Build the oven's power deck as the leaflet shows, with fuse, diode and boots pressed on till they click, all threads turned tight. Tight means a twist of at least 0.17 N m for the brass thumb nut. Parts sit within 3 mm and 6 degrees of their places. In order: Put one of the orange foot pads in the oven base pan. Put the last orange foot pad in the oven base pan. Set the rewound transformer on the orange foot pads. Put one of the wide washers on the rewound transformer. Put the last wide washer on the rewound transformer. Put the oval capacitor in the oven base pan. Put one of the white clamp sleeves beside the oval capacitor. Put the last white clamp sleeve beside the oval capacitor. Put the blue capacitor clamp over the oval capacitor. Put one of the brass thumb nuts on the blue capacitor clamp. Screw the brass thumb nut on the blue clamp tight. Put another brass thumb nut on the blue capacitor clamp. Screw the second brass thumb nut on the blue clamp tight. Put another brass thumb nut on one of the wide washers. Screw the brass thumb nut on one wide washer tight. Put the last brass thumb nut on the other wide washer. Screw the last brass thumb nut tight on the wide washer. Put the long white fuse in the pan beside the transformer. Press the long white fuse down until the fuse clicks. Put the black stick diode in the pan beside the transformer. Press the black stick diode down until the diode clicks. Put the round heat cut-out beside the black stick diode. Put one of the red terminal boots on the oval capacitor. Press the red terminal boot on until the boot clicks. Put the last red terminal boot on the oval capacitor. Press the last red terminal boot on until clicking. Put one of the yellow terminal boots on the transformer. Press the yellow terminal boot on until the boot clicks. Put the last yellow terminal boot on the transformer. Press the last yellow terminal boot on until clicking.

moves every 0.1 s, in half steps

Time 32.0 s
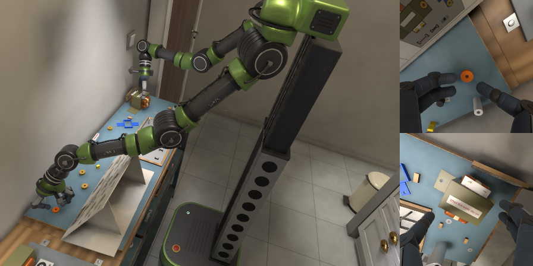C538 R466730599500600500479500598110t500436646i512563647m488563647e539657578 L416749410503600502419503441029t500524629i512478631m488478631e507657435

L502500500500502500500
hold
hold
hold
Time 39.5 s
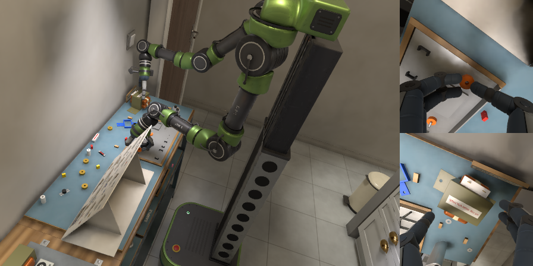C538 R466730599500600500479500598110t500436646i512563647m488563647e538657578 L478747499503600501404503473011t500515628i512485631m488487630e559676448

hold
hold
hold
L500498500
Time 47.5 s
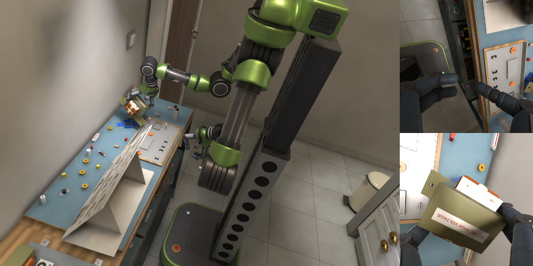C538 R464725556454589501412454490082t500446644i512546648m488545647e561672553 L535725484467594508419467548025t500522629i512479630m488479630e546656390

hold
hold
R508476498 L510498498
R508476498 L512498498
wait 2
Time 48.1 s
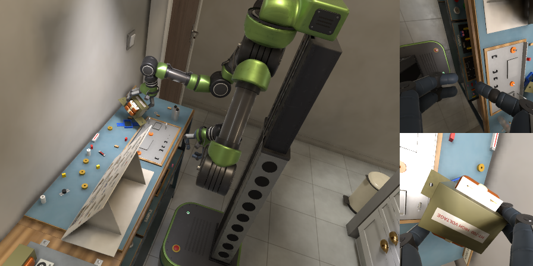C538 R464724556454589501412454490082t500446644i512546648m488545647e561672553 L536725483467594508419467548025t500522629i512479630m488479630e545656391

R508478498
hold
hold
R510476482506480500500
R514476466512460498500
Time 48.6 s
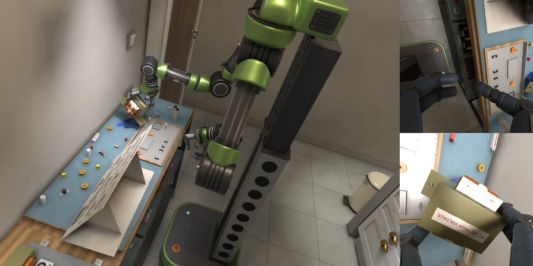C538 R464724556454589501412454489082t500446644i512546648m488545647e561672553 L536725483467594508419467548025t500522629i512479630m488479630e545656391

R518474450518444498500
R522474444520438496500
R524474442522436494500
R524474442522436490500
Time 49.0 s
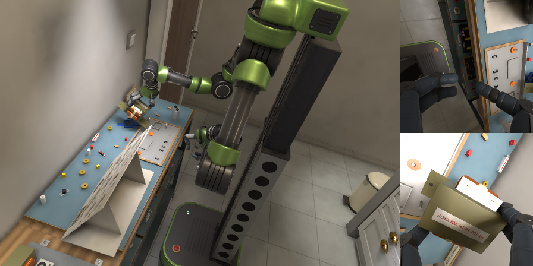C538 R466724548456590496419459458082t500446644i512546648m488545647e563672551 L536725483467594508419467548025t500522629i512479630m488479630e545656391

R524476444522436488500
R524476446522436486500
R526476446522436484500
R526476446522438482500
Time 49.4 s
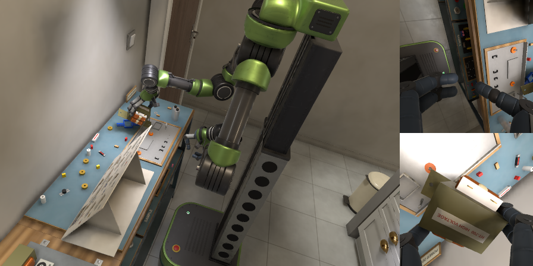C538 R469723539465593494437471428082t500446644i512546648m488545647e563672548 L536725483467594508419467548025t500522629i512479630m488479630e545656391

R528478446520438480500
R528478446520438478500
R530480448520438478500
R530482450518436480500
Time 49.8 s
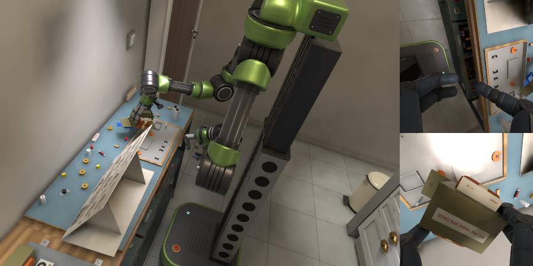C538 R473723531477597495462486409082t500447644i512546648m488546647e562672544 L536725483467594508419467548025t500522629i512479630m488479630e545656391

R530484452516436482500
R530486454514434484500
R530490458512432486500
R528492460510432486500
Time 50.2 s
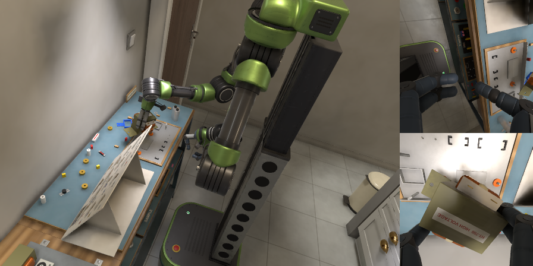C538 R477724523487599497495496400082t500447644i512546648m488546647e563672542 L536725483467594508419467548025t500522629i512479630m488479630e545656391

R526498464508434486500
R524502468508438486500
R520512476508450486500
R516518482506462488500
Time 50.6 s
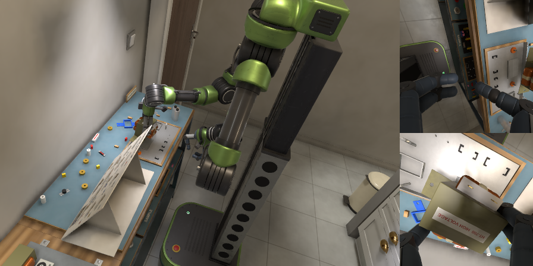C538 R481728518496600498528499404082t500447644i512547648m488546647e566672541 L536725483467594508419467548025t500522629i512479630m488479630e545656391

R512516490504478492500
R508508494
R506498498
hold
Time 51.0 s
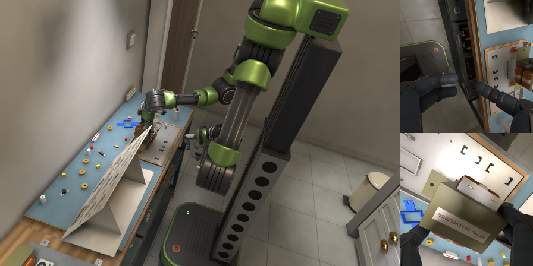C538 R482733517499600499538500407082t500447644i512547648m488546647e566672541 L536725483467594508419467548025t500522629i512479630m488479630e545656391

hold
hold
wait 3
L504498502
L504498504
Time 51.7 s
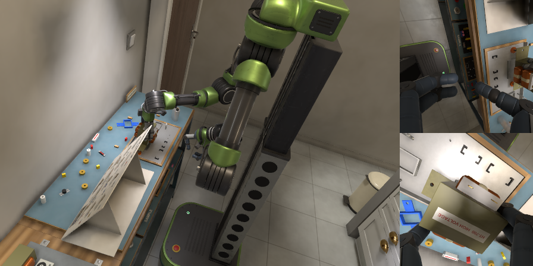C538 R482734517499600499538499407082t500447644i512547648m488546647e566672541 L536725483467594508419467548025t500522629i512479630m488479630e545656391

hold
hold
hold
R500482500502498490500
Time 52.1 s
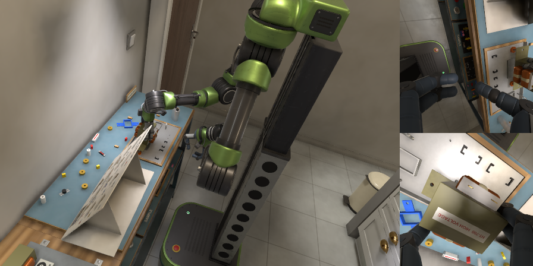C538 R482733517499600499537499407082t500447644i512547648m488546647e566672541 L536725484467594508419467548025t500522629i512479630m488479630e546657391

R498488500504498482500
R498490500504498482500
R500490500
R502486500502500494500
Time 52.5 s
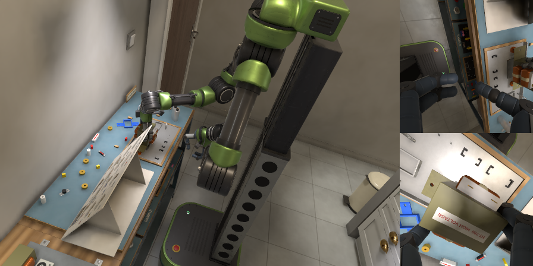C538 R481735517507600500538498408082t500447644i512547648m488546647e562671539 L536725484467594508419467548025t500522629i512479630m488479630e546657391

hold
hold
hold
hold
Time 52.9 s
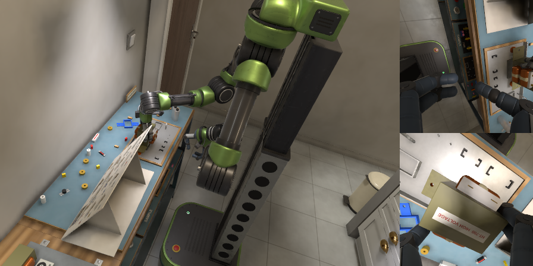C538 R481736517508600501538498408082t500447644i512547648m488546647e561671539 L536725484467594508419467548025t500522629i512479630m488479630e546657391

hold
R502482500
R502484500
R504488500
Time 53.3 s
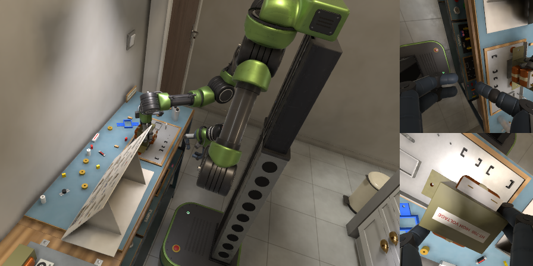C538 R481736517508600501538498408082t500447644i512547648m488546647e561671539 L536725484467594508419467548025t500522629i512479630m488479630e546657391

R504488500
R504490502
R502490502
R502490502
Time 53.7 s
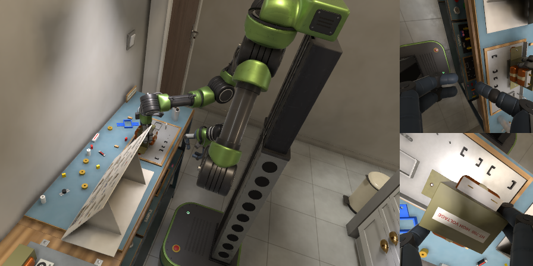C538 R482738517508600501538498408082t500447644i512547648m488546647e561671539 L536725484467594508419467548025t500522629i512479630m488479630e546657391

R502490500
R502492500
R502492500
R502490500
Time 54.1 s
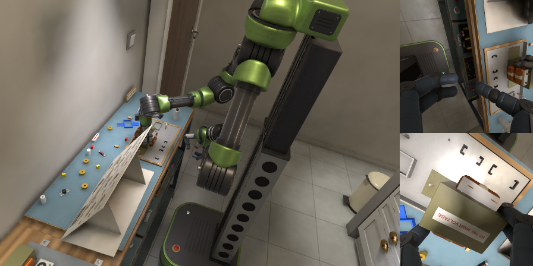C538 R481740517508600501538498408082t500447644i512547648m488546647e561671539 L536725484467594508419467548025t500522629i512479630m488479630e546657391

R502486500
hold
hold
hold
Lt500503502i500498502m500498502
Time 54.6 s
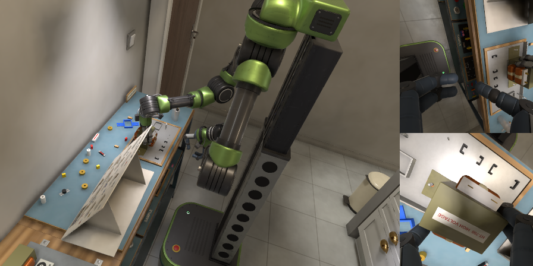C538 R481740517508600500538497408082t500447644i512547648m488546647e560670538 L536725484467594508419467548025t500522629i512479631m488479631e546657391

Lt500514512i500487511m500487511
Lt500533518i500467517m500467517
Lt500545514i500459514m500459514
Lt500538505i500464506m500464506
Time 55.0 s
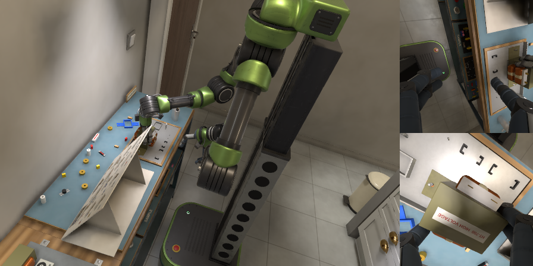C538 R481740517508600500538497408082t500447644i512547648m488546647e560670538 L536725484467594508419467548098t500559648i512444648m488444648e546657391

hold
Lt500510498i500487498m500487498
hold
hold
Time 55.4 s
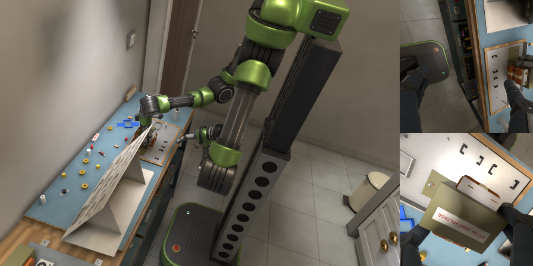C538 R481740517508600500538497408082t500447644i512547648m488546647e560670538 L536725484467594508419467548126t500575645i512427647m488427647e546657391

R504502502t500525498i500482498m500482498 Lt500491500i500509500m500509500
Rt500501500i500500501m500500501 Lt500488500i500512500m500512500
R504502502502500500500t500498500i500501500m500501500 Lt500488500i500511500m500511500
Rt500497500i500502500m500502500 Lt500489499i500510499m500510499
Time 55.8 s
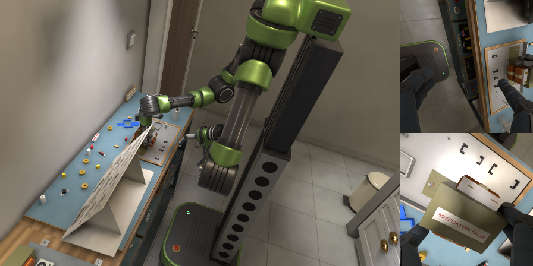C538 R481740517507600501538498408087t500444644i512549648m488549647e560670538 L537725484466594508419467548106t500563646i512439647m488439647e546656391

Rt500497500i500503500m500503500 Lt500489500i500511500m500511500
R504502502t500494501i500508500m500509500 Lt500488500i500511500m500511500
Ri500509499m500510500 Lt500488500i500512500m500512500
Rt500498501m500507500 Lt500488500i500512500m500512500
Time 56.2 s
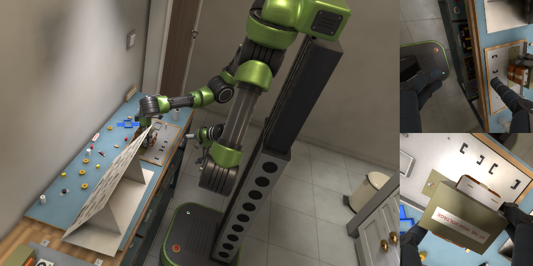C538 R481741516508600501538498408101t500439645i512557647m488557647e560670538 L536725483467594508419467548079t500548646i512453647m488453647e546657391

Rt500501500i500503499m500502499 Lt500488500i500512500m500512500
Rt500502500 Lt500488500i500512500m500512500
Lt500488500i500512500m500512500
Lt500495499i500504499m500504499
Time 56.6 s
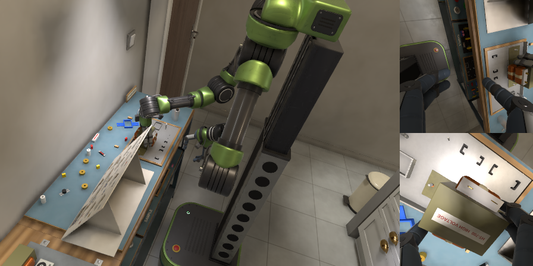C538 R482741517508600501538498408100t500440645i512558647m488557647e560670538 L536725484467594508419467548051t500534646i512466647m488467647e546657391

Lt500481495i500514497m500514497
Lt500497500i500502500m500502500
Lt500483496i500514498m500513498
Lt500506502i500497501m500497501
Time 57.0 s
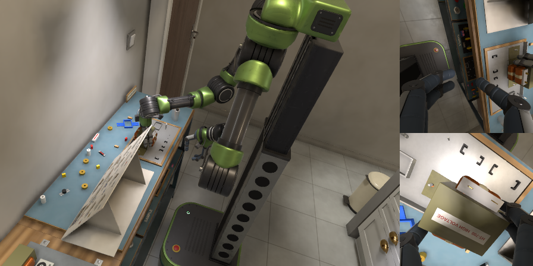C538 R482741517508600501538498408100t500440645i512558647m488558647e560670538 L536725484467594508419467548030t500522643i512475645m488475645e546657391

Li500497501m500497501
hold
hold
hold
R502490500
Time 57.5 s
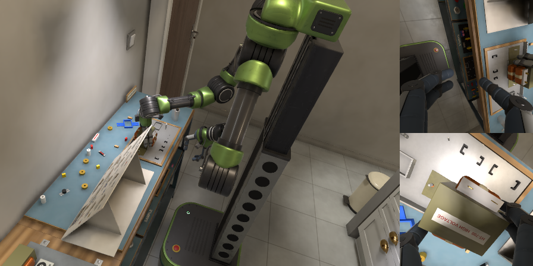C538 R482741517508600501538498408100t500440645i512558647m488558647e560670538 L536725484467594508419467548043t500530645i512470647m488470647e546657391

R502478502
R502456502500502500500
R504434506500506500500
R506418522502520500500t500509500i500492500m500491500
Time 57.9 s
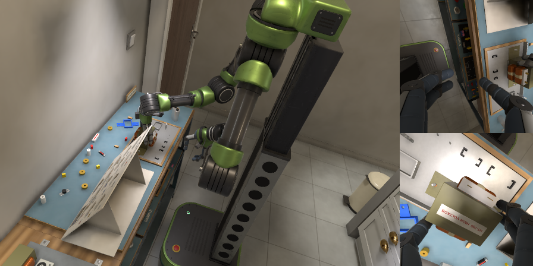C538 R481736517508600501537498407100t500440645i512558647m488558647e560670538 L536725484467594508419467548043t500530645i512470647m488470647e546657391

R508416548504538502500t500513500i500489500m500488500
R509432578504556504500t500500501i500489500m500488500
R511460604504568504500t500507500i500496500m500493500
R511488622502572506500t500508500i500496500m500495500
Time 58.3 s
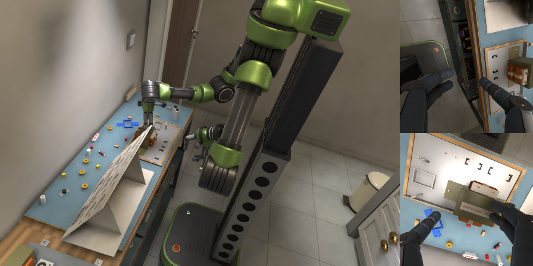C538 R482725526506600501514500401083t500446646i512548647m488546646e561671541 L536725483467594508419467548043t500530645i512470647m488470647e546657391

R513510632502570508500t500502500m500497499
R515524636502566510500t500506498i500489490m500489487
R515532638502564510500t500512487i500488488m500487485
R515534638502562510500t500512488i500488485m500489487
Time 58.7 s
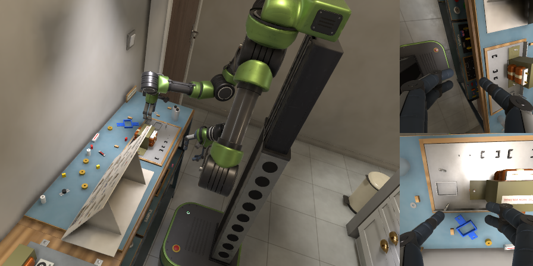C538 R484727546502600500478500402062t500457643i512537640m488535637e563672547 L536725484467594508419467548043t500530645i512470647m488470647e546657391

R515538636502564508500t500512487i500489491m500490494
R517542634502564506500t500511493i500490495m500490498
R515544632502566504500t500511496i500490499m500494499
R515548628500566500500t500509498i500495499m500495499
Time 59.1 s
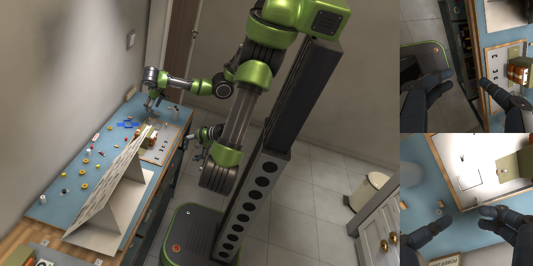C538 R486734567499600500447499415035t500472630i512525631m488524631e563672553 L536725484466594508419467548043t500530645i512470647m488470647e546656391

R515552620500566498500t500506499i500496500m500497500
R515560600500558496500t500511494i500492497m500491497 L502500500
R513564576500544498500t500501500i500498500m500499500
R510562548500528500500t500499501
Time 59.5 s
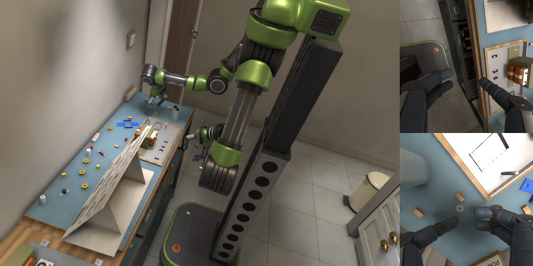C538 R488743583500600500423500437019t500482627i512519629m488518629e558671558 L536725484467594508419467548043t500530645i512470647m488470647e546656391

R506550526
R504536510
hold
hold
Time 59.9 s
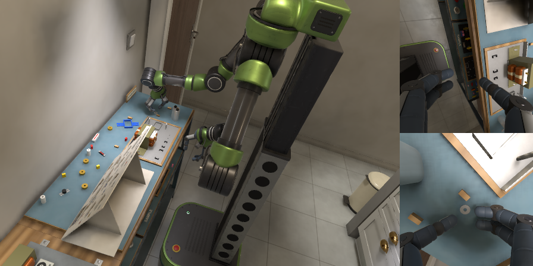C538 R488749586500600500419500441025t500478629i512520630m488521630e555670560 L536725484466594508419467548043t500530645i512470647m488470647e546656391

hold
hold
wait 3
R502502502 L500500500
hold
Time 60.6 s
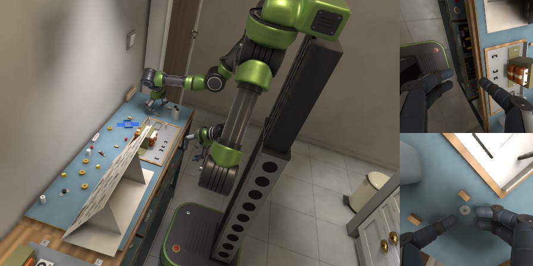C538 R488750586500600500419500441025t500478629i512520630m488521630e555670560 L536725484467594508419467548043t500530645i512470647m488470647e546656391

hold
hold
hold
R502512500500500498500
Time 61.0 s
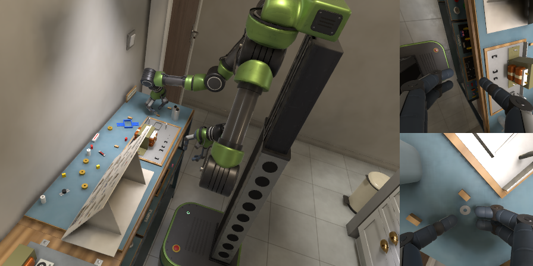C538 R488750586500600500419500441025t500478629i512520630m488521630e555669560 L536725484467594508419467548043t500530645i512470647m488470647e547656390

R502524500
R502530500
R502528500
R502522500
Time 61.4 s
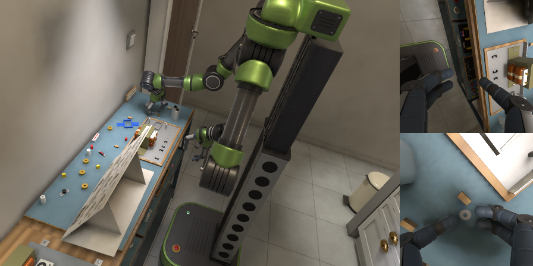C538 R488754586501600500419501441025t500478629i512520630m488521630e553669560 L536725484467594508419467548043t500530645i512470647m488470647e547656390

R502516500
hold
hold
hold
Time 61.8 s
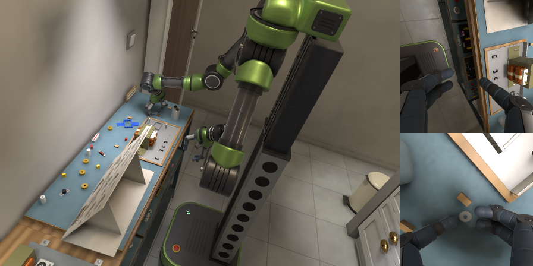C538 R488755587501600500419501441025t500478629i512520630m488521630e552668560 L536725483466594508419467548043t500530645i512470647m488470647e547656390

Rt500503501i500496500m500496500
Rt500504501i500495500m500495500
hold
Rt500504500i500495500m500495500
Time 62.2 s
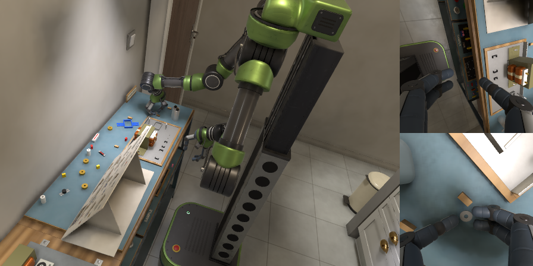C538 R488755587501600501419501442019t500480629i512516630m488517630e552668560 L536725484466594508419467548043t500530645i512470647m488470647e547656390

Rt500505500i500495500m500495500
Ri500495500m500495500
Ri500495500m500495500
Rt500504501i500495500m500495500
